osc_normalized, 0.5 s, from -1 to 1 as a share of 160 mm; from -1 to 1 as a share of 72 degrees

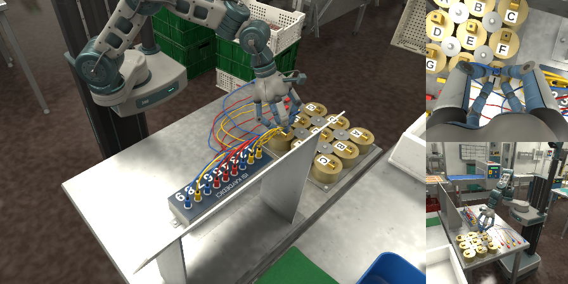R 604 188 87, 41 10 -91, -44 -85 -30, 31, tips 0 -25 157, 25 0 157, 0 25 157, -24 0 157. Base. Camera 1009 -427 717, -53 46 -71, 66 75 -1

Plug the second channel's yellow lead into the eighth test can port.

[-0.092, 0.066, 0.330, -0.077, -0.018, 0.270, 0.60, 0.000, 0.000, 0.000, 0.000, 0.000, 0.000, 0.000, 0.000, 0.000, 0.000, 0.000, 0.000, 0.000, 0.000, 0.000]
